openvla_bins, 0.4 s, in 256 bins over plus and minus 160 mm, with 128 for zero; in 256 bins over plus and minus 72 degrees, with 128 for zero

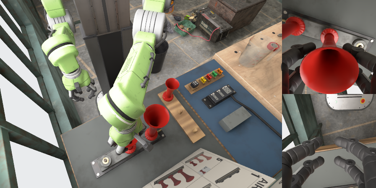R -237 1 679, -3 50 87, 93 -30 20, 17, tips 18 -17 146, 18 17 146, -18 16 146, -18 -16 146. L -44 149 539, -2 50 87, -68 62 -38, 42, tips 19 29 146, 18 -29 146, -18 -29 147, -18 29 146. Base. Camera 715, 3 -50 -86

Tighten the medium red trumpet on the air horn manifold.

128 128 128 128 128 128 35 128 128 128 128 128 128 128 128 128 128 128 128 128 127 127 130 87 58 85 128 128 128 128 128 128 128 128 128 128 128 128 128 128 128
